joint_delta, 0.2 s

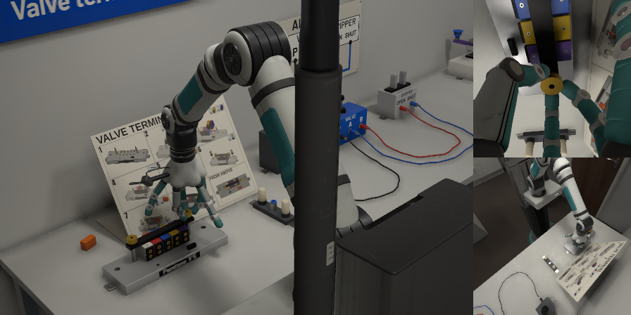R joints 10 34 97 1 48 51, 619 -92 94, 1 0 -100, 48 -88 0, 20, tips 0 -18 147, 90 -29 145, 10 14 147, -11 15 146, -98 -32 141. Torso joints 726. Base. Camera -527 703 935, 68 -57 -45, -66 -75 -3

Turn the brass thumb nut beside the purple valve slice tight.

R499504494499507719485t500508497i500500500m495494497r504494497l498499499 B500500500
